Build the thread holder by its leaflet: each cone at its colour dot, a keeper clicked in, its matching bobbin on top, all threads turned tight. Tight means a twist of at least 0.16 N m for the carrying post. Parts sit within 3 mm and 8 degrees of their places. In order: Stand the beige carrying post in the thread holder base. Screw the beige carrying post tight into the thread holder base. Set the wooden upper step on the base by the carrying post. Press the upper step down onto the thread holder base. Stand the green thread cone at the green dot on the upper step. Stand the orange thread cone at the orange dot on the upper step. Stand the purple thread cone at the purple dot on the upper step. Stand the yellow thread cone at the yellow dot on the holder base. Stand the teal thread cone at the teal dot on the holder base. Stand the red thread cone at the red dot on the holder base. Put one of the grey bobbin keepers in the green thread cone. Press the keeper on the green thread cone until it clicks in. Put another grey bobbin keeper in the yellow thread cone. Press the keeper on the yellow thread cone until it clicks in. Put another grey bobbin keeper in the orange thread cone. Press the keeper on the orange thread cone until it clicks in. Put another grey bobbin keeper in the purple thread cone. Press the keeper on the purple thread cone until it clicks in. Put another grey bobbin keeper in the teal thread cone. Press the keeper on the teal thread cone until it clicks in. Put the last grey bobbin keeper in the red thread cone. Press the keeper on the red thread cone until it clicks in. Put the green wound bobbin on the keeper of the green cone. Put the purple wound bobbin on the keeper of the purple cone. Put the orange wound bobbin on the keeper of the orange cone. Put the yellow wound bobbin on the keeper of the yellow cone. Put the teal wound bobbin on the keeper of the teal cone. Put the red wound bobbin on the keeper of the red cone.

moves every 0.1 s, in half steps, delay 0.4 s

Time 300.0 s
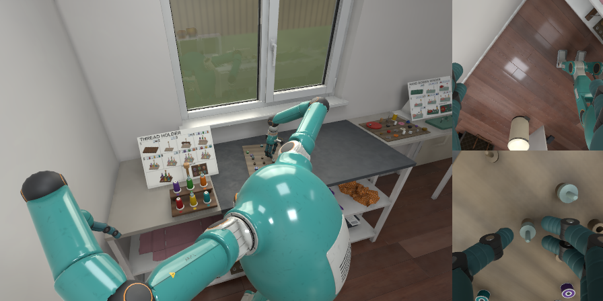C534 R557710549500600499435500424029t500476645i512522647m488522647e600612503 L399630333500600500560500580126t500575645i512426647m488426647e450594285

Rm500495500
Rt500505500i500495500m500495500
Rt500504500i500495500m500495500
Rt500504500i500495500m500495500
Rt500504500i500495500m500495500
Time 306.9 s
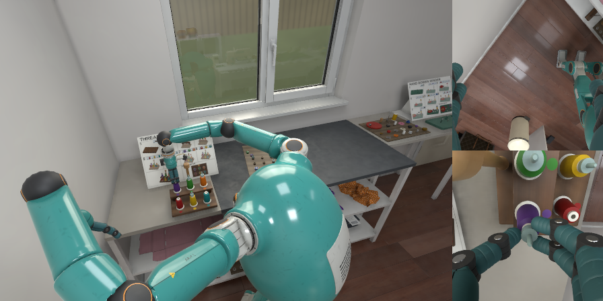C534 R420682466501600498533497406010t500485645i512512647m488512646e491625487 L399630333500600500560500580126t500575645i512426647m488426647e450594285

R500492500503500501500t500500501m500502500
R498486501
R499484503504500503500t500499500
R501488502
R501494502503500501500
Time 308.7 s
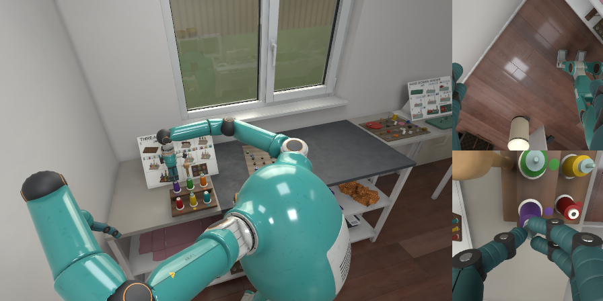C534 R420679466500600501533501406001t500491645i512508647m488510646e491623487 L399630333500600500560500580126t500575645i512426647m488426647e450594285

Ri500490495
Rt500512494i500490495m500489495
R498502501t500511495i500491496
hold
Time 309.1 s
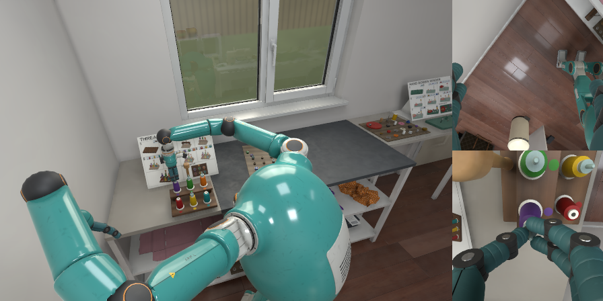C534 R420679466500600500533500406000t500493645i512507647m488510647e491623487 L399630333500600500560500580126t500575645i512426647m488426647e450594285

R499504498t500502499i500498499m500497499
R502506499t500499501i500500501m500499500
R502510499
R500512500t500501500i500499500
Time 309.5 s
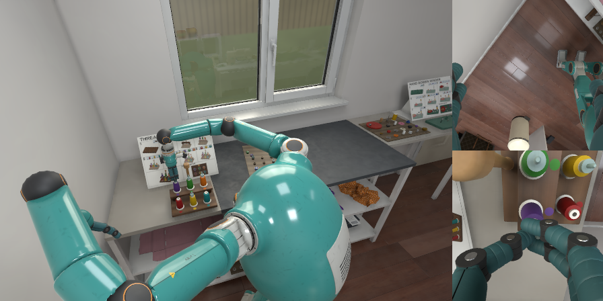C534 R420679467500600501533501406000t500499642i512501644m488506645e491623487 L399630333500600500560500580126t500575645i512426647m488426647e450594285

R500514500t500503498i500498499m500498499
R502516499t500505498i500497499m500497499
R503516498t500507497i500497499m500496499
R503518498t500508497i500496499m500496499
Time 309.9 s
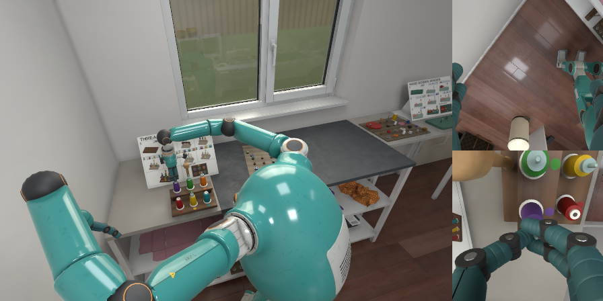C534 R420679467499600501533501406000t500497643i512501645m488505644e491623487 L399629333500600500560500580126t500575645i512426647m488426647e450594285

R503520498t500509496i500495498m500495499
R503522498
R498500501500500500500m500495498
R502500499499500498500
R502502499t500509496
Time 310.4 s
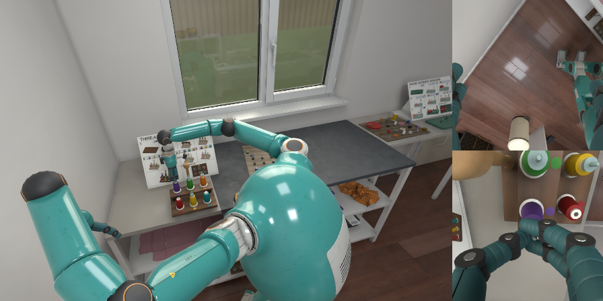C534 R420680467499600501533501406000t500497643i512500644m488503644e491624487 L399630333500600500560500580126t500575645i512426647m488426647e450594285

Ri500494497
L500500500
Rm500494497
hold
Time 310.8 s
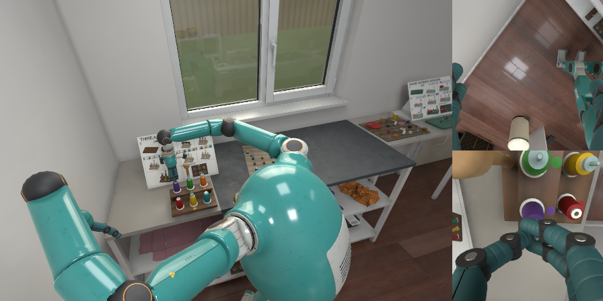C534 R419680467499600500533501406000t500498643i512500644m488504645e491624487 L399630333500600499560500580126t500575645i512426647m488426647e450594285

Rt500505497i500497498m500497498
R503504498t500494501i500508501m500506501
Rt500483502i500518502m500515502
R502502499t500480503i500521503m500518503
R501502497499498498500i500520503m500520503
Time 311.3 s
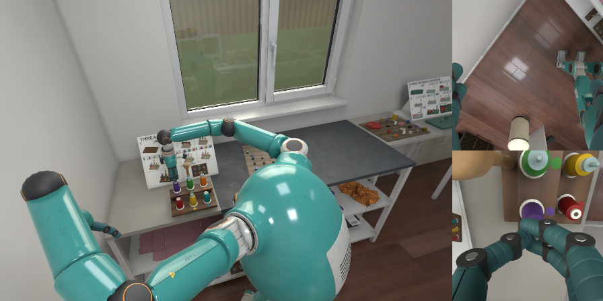C534 R420680467499600500533501406000t500498643i512500645m488504644e491624487 L399630333500600500560500580126t500575645i512426647m488426647e450594285

R503502494i500519503m500520503
R503492496i500517503m500516502
R500472500i500504501m500502501
R501452502500502500500i500498500m500496500
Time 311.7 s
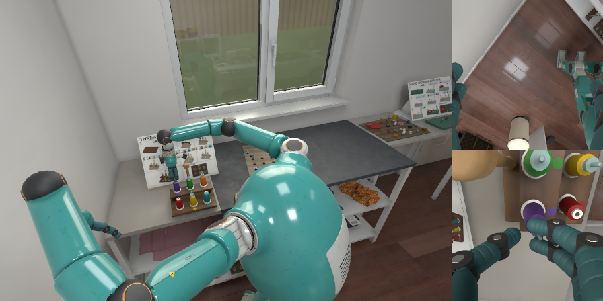C534 R419679467499600501533501406011t500481645i512509644m488510644e492624487 L399630334500600500560500580126t500575645i512426647m488426647e450594285

R504436503
R523424512500504500500
R551422526502508499500m500498500e543454536
R580436540500512500500i500499500e565458560
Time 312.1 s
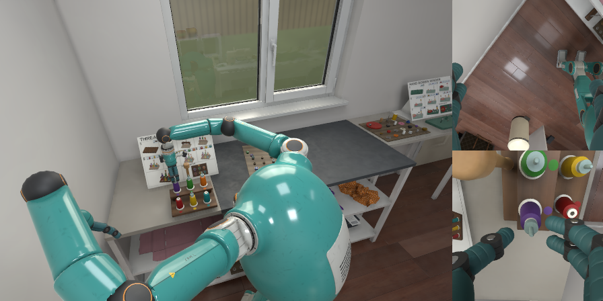C534 R420676466500600500534500406032t500477646i512526647m488527647e491623487 L399630333500600500560500580126t500575645i512426647m488426647e450594285

R599458550500512500500
R609486556499514498500
R612500557499516498500
R613512556499518498500e610502562
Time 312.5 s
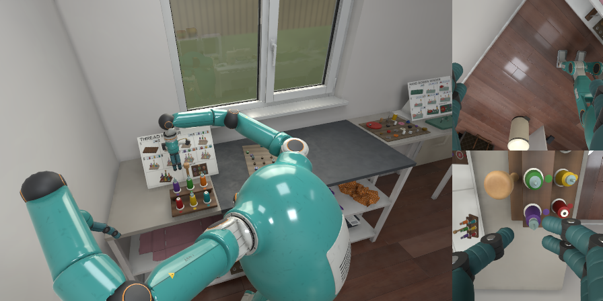C534 R427660470500600501529501404029t500477646i512523646m488523647e496615490 L399630333500600500560500580126t500575645i512426647m488426647e450594285

R613520556499518498500e613502552
R611526555499518498500e615506542
R609528556499520498500
R609532556499522498500
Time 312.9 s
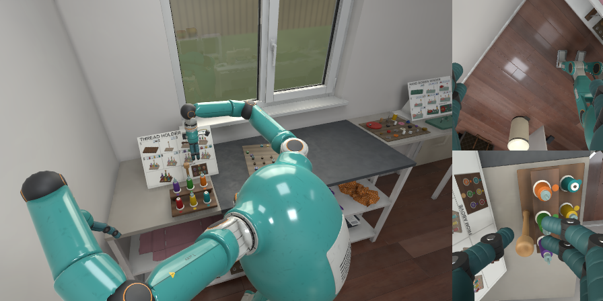C534 R451657482499600501519501402028t500477646i512522646m488522647e516612506 L399630333500600500560500580126t500575645i512426647m488426647e450594285

R608534554499522498500
R608534554499520498500
R608536554499520498500
R607538553499520498500
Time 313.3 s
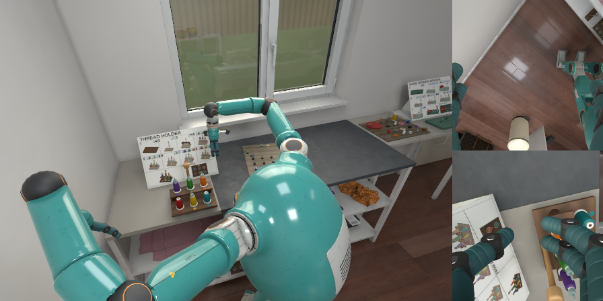C534 R475662494500600501504501400028t500477646i512522646m488522647e542613516 L399630333500600500560500580126t500575645i512426647m488426647e450594285

R607538553499520498500
R608540554502520499500
R608540554502520499500
R605542554500518500500
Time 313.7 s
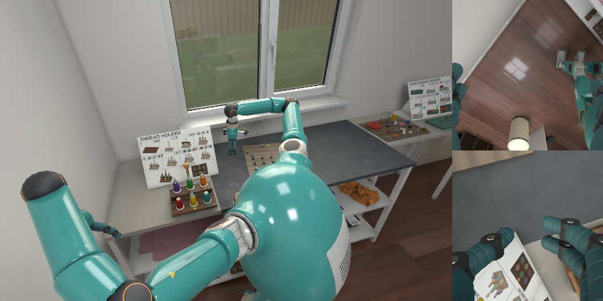C534 R498670506500600500488500401028t500477646i512522646m488522647e569614517 L399630333500600500560500580126t500575645i512426647m488426647e450594285

R605542554500518500500
R605544554500516500500e560486451
R604546552499514498500
R599550550500512500500
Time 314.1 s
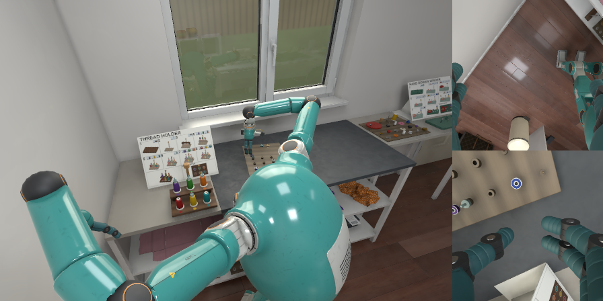C534 R521679518500600500474501404028t500477646i512522646m488522647e592611508 L399630333500600500560500580126t500575645i512426647m488426647e450594285

R595554548502512499500
R575550536502508499500
R548544524502504499500
R525530511
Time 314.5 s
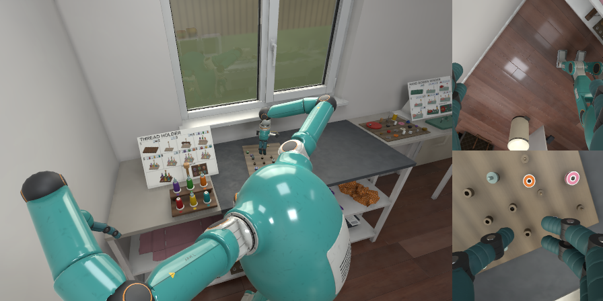C534 R544689529501600499463500407028t500477646i512522646m488522647e606608497 L399630333500600500560500580126t500575645i512426647m488426647e450594285

R509512504500502500500
hold
hold
R499502498
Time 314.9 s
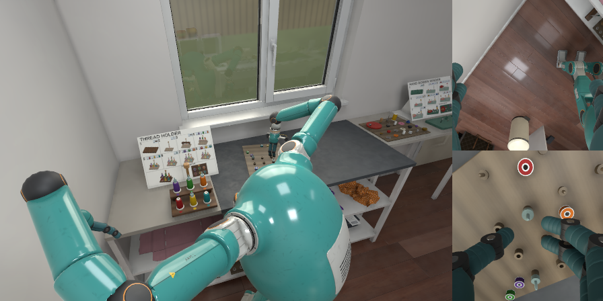C534 R558699536501600500458500409028t500477646i512522646m488522647e609606494 L399630333500600500560500580126t500575645i512426647m488426647e450594285

R498514497
R499526494
R498536497
R499540498
R500536500
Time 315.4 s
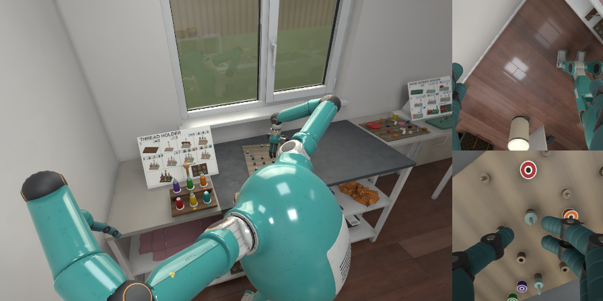C534 R559700536500600500457500410028t500477646i512522646m488522647e609606494 L399630333500600500560500580126t500575645i512426647m488426647e450594285

R500528500
R500516500
hold
hold
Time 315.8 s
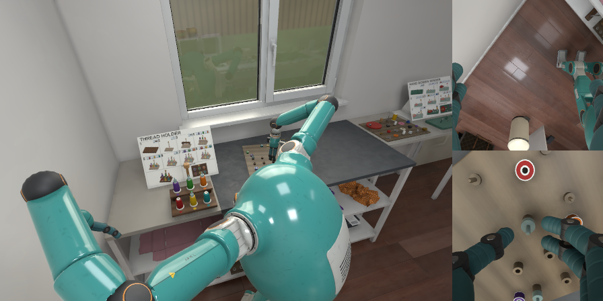C534 R558706535501600500458500409028t500477646i512522646m488522647e606607497 L399630333500600500560500580126t500575645i512426647m488426647e450594285

hold
Rt500506500i500495500m500495500
hold
Rt500506500i500495500m500494500
Rt500506500i500495500m500494500
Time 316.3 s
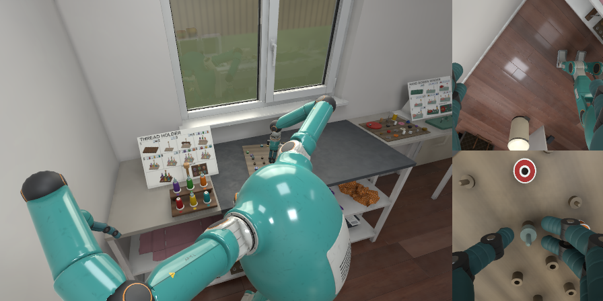C534 R558711535501600500457500409028t500477646i512522646m488522647e605608498 L399630333500600500560500580126t500575645i512426647m488426647e450594285

Rt500506500i500495500m500494500
Rt500506500i500495500m500494500
Rt500501499i500495500m500494500
Ri500495500m500499499
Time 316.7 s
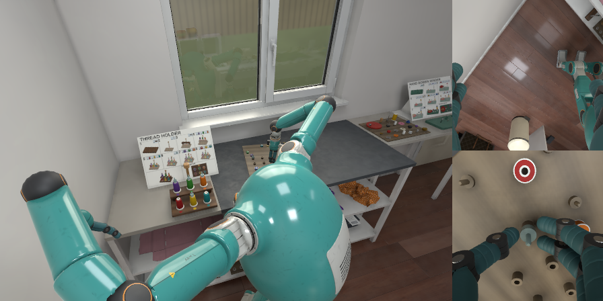C534 R558711535501600500457500409017t500483646i512517646m488517647e605608498 L399630333500600500560500580126t500575645i512426647m488426647e450594285

Rt500508497i500497499m500496498
Rt500514495i500495497m500493497
Rt500515494i500494496m500492496
Rt500511496i500494497m500493497
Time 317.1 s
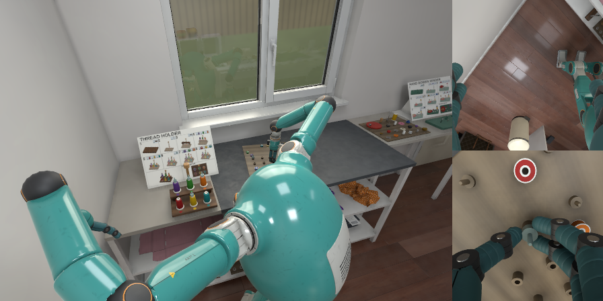C534 R558711535501600500457500409009t500486646i512512647m488511648e605608498 L399630333500600500560500580126t500575645i512426647m488426647e450594285

R499490498i500493497m500492497
R499472498
R488454491500498500500
R468444475500492500500
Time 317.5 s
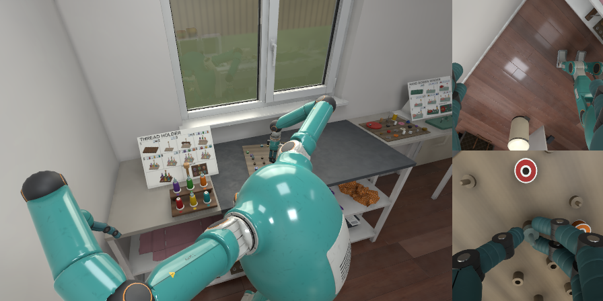C534 R558711535501600500457500410006t500488646i512512646m488511647e605608498 L399630334500600500560500580126t500575645i512426647m488426647e450594285

R442442457500484500500i500492497e508500493
R421444441498478501500e497508506
R408450430498472501500t500511495m500491496
R404458425497468499500t500513495i500491497m500490496
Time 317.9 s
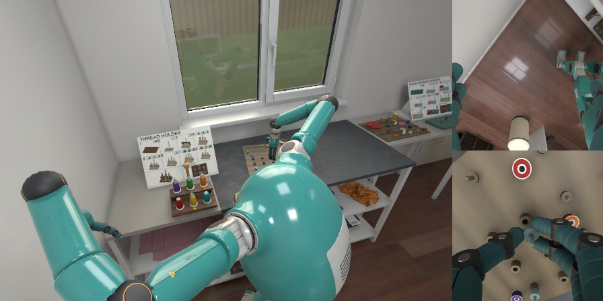C534 R557704534500600500459500409006t500489646i512512646m488512647e607607496 L399630333500600500560500580126t500575645i512426647m488426647e450594285

R401462425497464499500t500513494i500490496m500489496
R401464425498462501500
R401466425498460501500
R401470425497458499500
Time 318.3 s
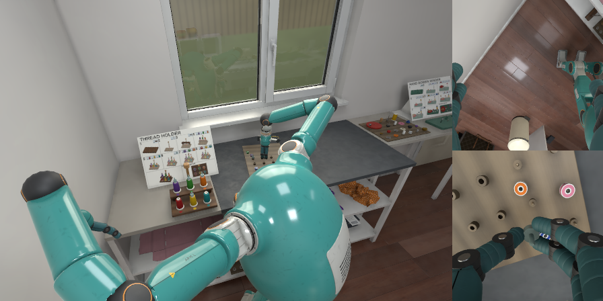C534 R539692520500600500476500403006t500489646i512512646m488511646e606607497 L399630333500600500560500580126t500575645i512426647m488426647e450594285

R400470423497456499500
R398472424496456500500e382512543
R398474424496456500500e370508533
R397476422498456501500
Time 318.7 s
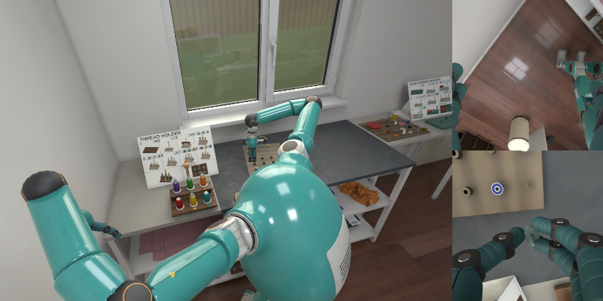C534 R518684504501600499505499400006t500489645i512512646m488511647e593611507 L399630333500600499560500580126t500575645i512426647m488426647e450594285

R399482421498458501500
R399486421497460499500
R399494421497462499500e360508479
R397504422498466501500e364508466
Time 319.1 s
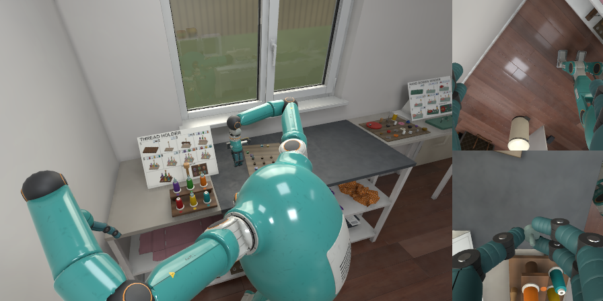C534 R496678488502600498537497407006t500489645i512512646m488511647e567615517 L399630333500600499560500580126t500575645i512426647m488426647e450594285

R405522427500470500500e380516461
R416544435500476500500
R440556453499482503500
R469556476499488503500
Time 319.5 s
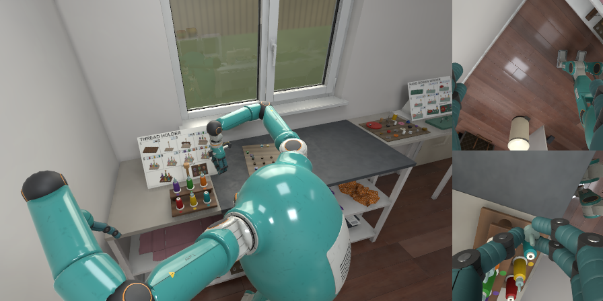C534 R474676471504600497563495422006t500489645i512512646m488511647e537618516 L399630333500600499560500580126t500575645i512426647m488426647e450594285

R489542492499494503500
hold
hold
R500500500
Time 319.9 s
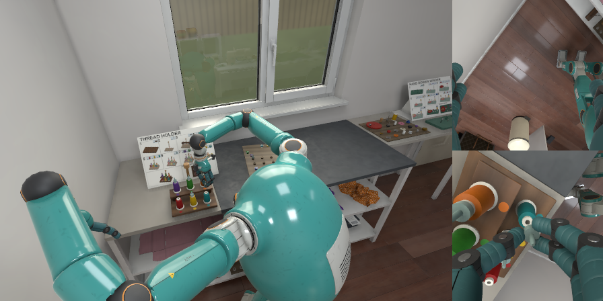C534 R458685458504600497575495434006t500489645i512512646m488511647e514623508 L398630333500600499560500580126t500575645i512426647m488426647e450594285

hold
R500504500499500498500
R500508500
R499510498496500497500
R499510498
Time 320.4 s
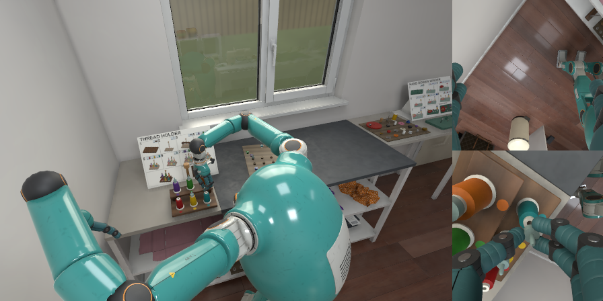C534 R458689458504600497576495435006t500489645i512512646m488511647e512627507 L399630333500600500560500580126t500575645i512426647m488426647e450594285

R500512500
R500512500
R500512500
R498512501
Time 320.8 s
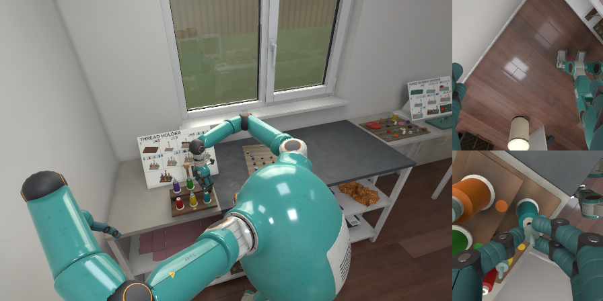C534 R458690458505600497576494435006t500489645i512512646m488511647e512628507 L399630333500600500560500580126t500575645i512426647m488426647e450594285

R500510500
R500508500
R500506500
hold
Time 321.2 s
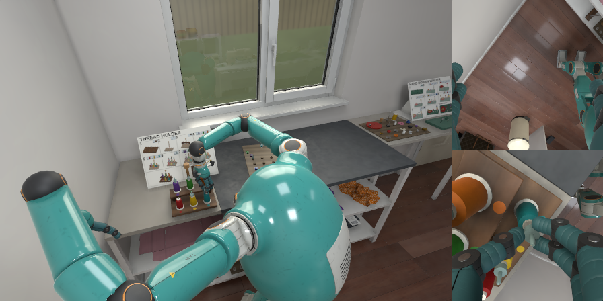C534 R457693457505600495576493435006t500489645i512512646m488511647e512629507 L399630333500600500560500580126t500575645i512426647m488426647e450594285

hold
Rt500508497i500493497m500492497
Rt500502499i500498499m500498499
Rt500499500i500501500m500501500
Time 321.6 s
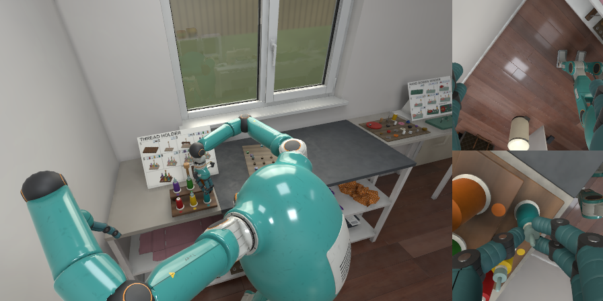C534 R457695458505600495576493435006t500489645i512512646m488511647e512630507 L399630333500600500560500580126t500575645i512426647m488426647e450594285

Rt500498500i500502500m500502500
Rt500497500i500503500m500503500
Ri500503500m500503500
Rt500498500i500503500m500503500
Rt500498500i500501500
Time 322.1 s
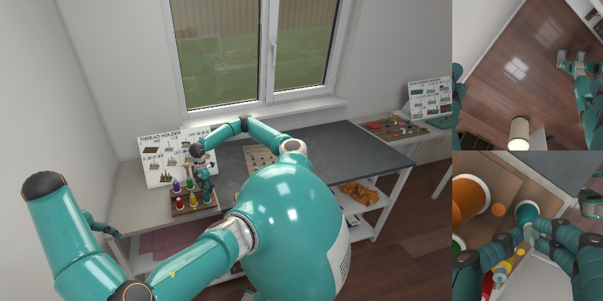C534 R457695458505600495576493435008t500488646i512513646m488512647e512630507 L399630333500600500560500580126t500575645i512426647m488426647e450594285

R500498500i500499500
R500490500504500503500
R500484500506500506500
R502484499507500508500m500499500
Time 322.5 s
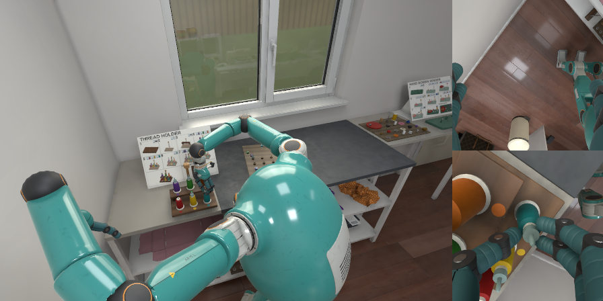C534 R457695458505600495576493435014t500485646i512517646m488516647e512630507 L399630333500600500560500580126t500575645i512426647m488426647e450594285

R502490499506500506500
R500494500
hold
hold
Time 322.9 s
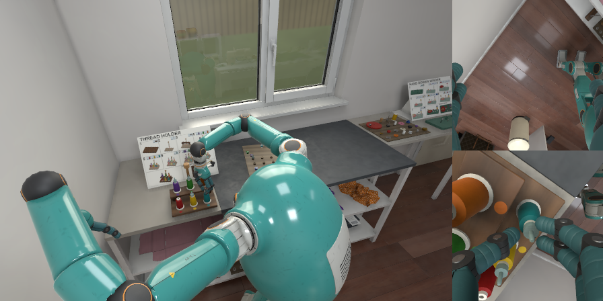C534 R457693458502600498576497435016t500483646i512516646m488517647e512629507 L399630333500600500560500580126t500575645i512426647m488426647e450594285

Rt500503500m500498500
Rt500506500i500496501m500494500
R501500502
Rt500506500i500495500m500494500
Rt500506500i500494500m500494500
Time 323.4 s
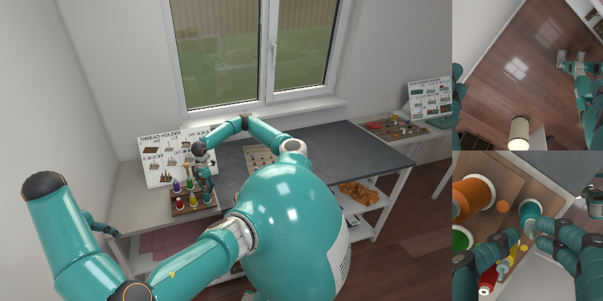C534 R457692458500600500576500435015t500484646i512516646m488516647e513628507 L399630333500600500560500580126t500575645i512426647m488426647e450594285

Rt500505500i500494500m500494500
Ri500494500
R500502500t500505498i500496498m500496498
Rt500510495i500493496m500493496
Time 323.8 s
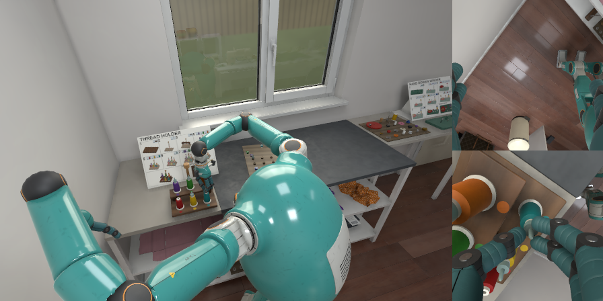C534 R458692458500600500576500435003t500491646i512511647m488509647e513628507 L399630333500600500560500580126t500575645i512426647m488426647e450594285

Rt500514492i500489494m500489494
R498504501i500488494
R498506501t500513494i500486494m500488495
R499510503m500488494
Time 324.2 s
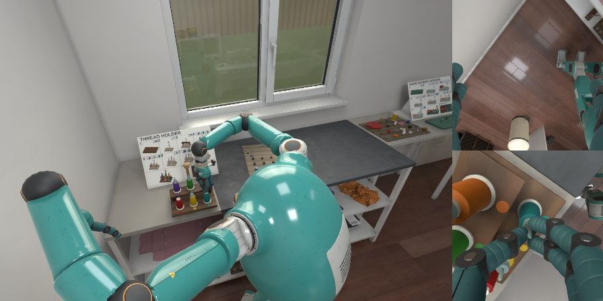C534 R458692458500600500576500435000t500492646i512509648m488507648e513628507 L399630333500600500560500580126t500575645i512426647m488426647e450594285

R499512503t500512494
R499516503e500500500
R499518503
R500518504
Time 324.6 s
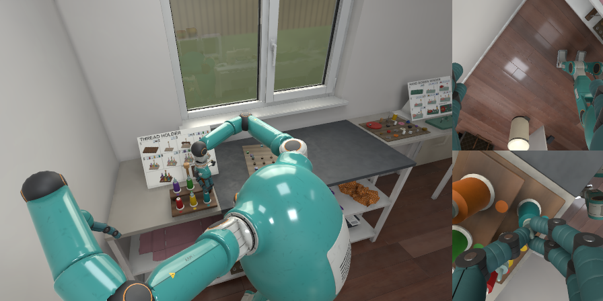C534 R458692457501600500576499435000t500495645i512510647m488507647e513628507 L399630333500600500560500580126t500575645i512426647m488426647e450594285

R502520503
R499500503
hold
hold
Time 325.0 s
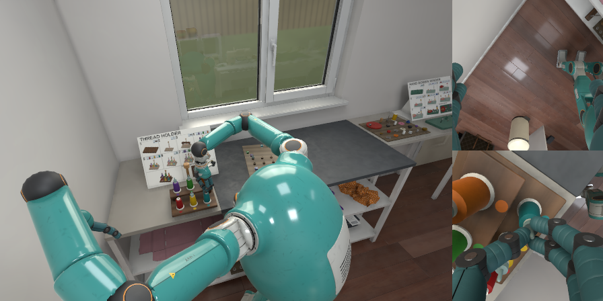C534 R457693457500600500576500435000t500495645i512511648m488507647e512627507 L399630333500600500560500580126t500575645i512426647m488426647e450594285

hold
hold
hold
R501502502t500508496i500491496m500493497
R501504502t500501500i500499500m500499500
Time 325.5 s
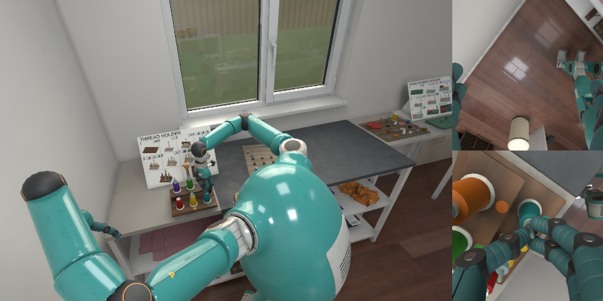C534 R457692458501600500576499435000t500495644i512511648m488507647e512627507 L399630333500600500560500580126t500575645i512426647m488426647e450594285

Rt500499500i500501500m500501500
R501502502t500497500i500503500m500503500
R501500502t500496500i500504500m500504500
R500496500t500493500i500506500m500507500
R500482500t500485500i500514499m500515499
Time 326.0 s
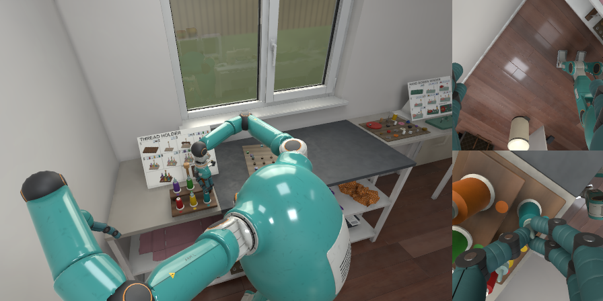C534 R457692458500600500576499435000t500495645i512511648m488507647e513627507 L399630333500600500560500580126t500575645i512426647m488426647e450594285

R500466500i500509499m500512500
R504448503500504500500t500491500i500504499m500507500
R508436510500508500500
R524432530500516500500t500499501
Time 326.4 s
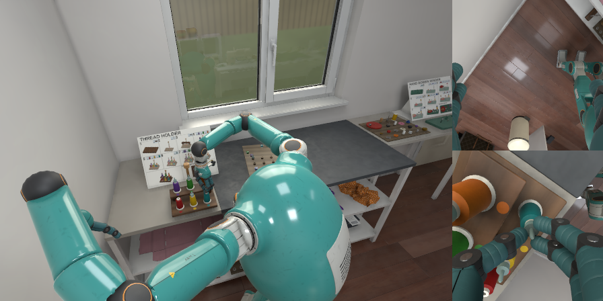C534 R457692458500600500576500435006t500490645i512515648m488512647e513627507 L399630333500600500560500580126t500575645i512426647m488426647e450594285

R544438555500524500500
R562458578500532500500e590470535
R571480591500538500500e606478535
R574496596500544500500e616492532
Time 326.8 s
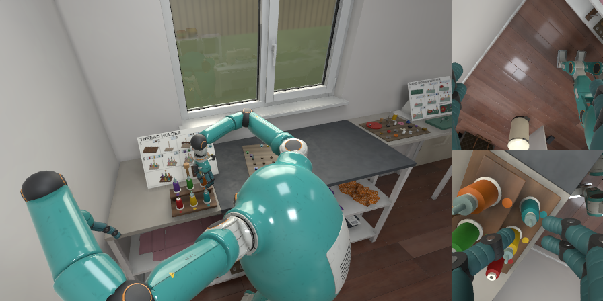C534 R458682459500600500574500433028t500477645i512523647m488522646e514622508 L399630333500600500560500580126t500575645i512426647m488426647e450594285

R576510595499548498500e613498522
R574516596500550500500
R574524596500554500500
R574526596500556500500
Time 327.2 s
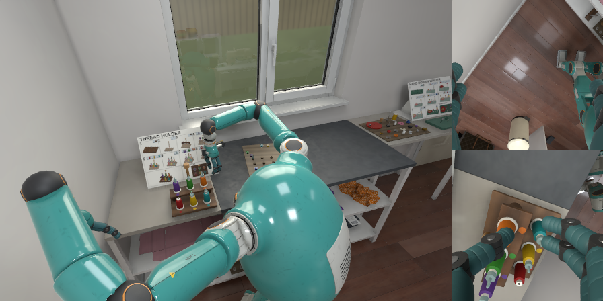C534 R470672474499600500557501418028t500477646i512523647m488522646e533616515 L399630333500600500560500580126t500575645i512426647m488426647e450594285

R573528594501556497500
R573530594502556499500
R573532594500554500500
R573534594500552500500
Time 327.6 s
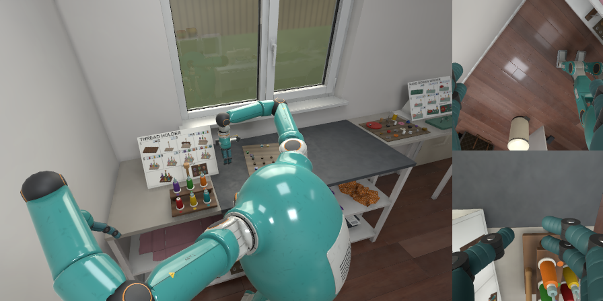C534 R486675495499600500522500402028t500477646i512523647m488522646e558616518 L399630333500600500560500580126t500575645i512426647m488426647e450594285

R572536593500550500500
R571538591502546499500
R568540590502542499500
R565546585502534499500
